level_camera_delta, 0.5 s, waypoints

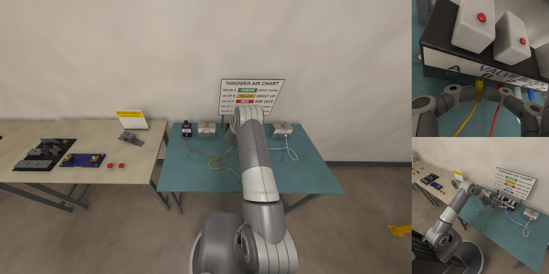R 267 861 774, 35 66 66, 89 -47 0, 6, tips 0 -17 159, 30 121 160, 0 12 161, -30 126 156. Base. Head 6 49. Camera 916, 0 75 66, 100 0 0

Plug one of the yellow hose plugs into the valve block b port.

R501498513501500500494t500520486i500507493m500480488r500500499 B500500500 E499500
